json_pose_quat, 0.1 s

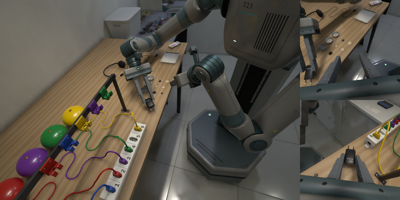R 491 -224 52, 20 71 -67, 97 -24 4, 34. L 335 -178 99, -17 -68 -72, -97 24 0, 59. Camera 742 229 596, -34 -59 -73, -79 60 -12
{"right": {"position": [0.491, -0.224, 0.052], "rotation": [0.236, -0.715, -0.571, -0.328], "gripper": 0.034}, "left": {"position": [0.335, -0.178, 0.099], "rotation": [0.298, 0.572, -0.729, 0.232], "gripper": 0.059}}

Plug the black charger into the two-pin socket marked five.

{"right": {"position": [0.510, -0.191, 0.090], "rotation": [0.165, -0.706, -0.614, -0.312], "gripper": 0.000}, "left": {"position": [0.336, -0.177, 0.099]}}
